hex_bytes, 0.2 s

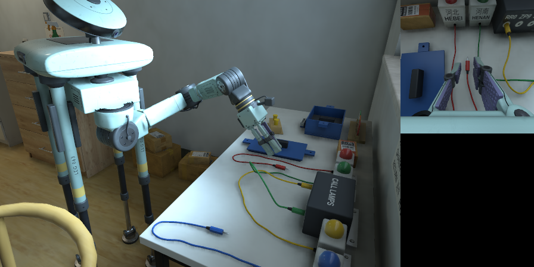R 227 393 785, 55 76 -34, -53 0 -85, 26. Base. Camera 466, 0 40 91, 100 1 0

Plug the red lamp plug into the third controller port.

7F37FF84F8046E3803C86800800800
